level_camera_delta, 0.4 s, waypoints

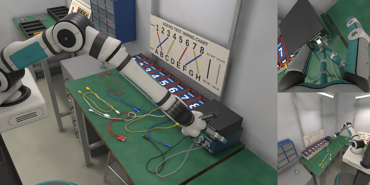R 254 717 752, 55 77 33, -66 64 -39, 5, tips 0 -9 143, 89 -29 145, 7 9 144, -8 9 144, -88 -29 145. Base. Camera 861, -1 57 82, 100 1 0

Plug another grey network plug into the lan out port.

R505505505500500500499t500499500i501499500m499500500r502500499l500500500 B500500500
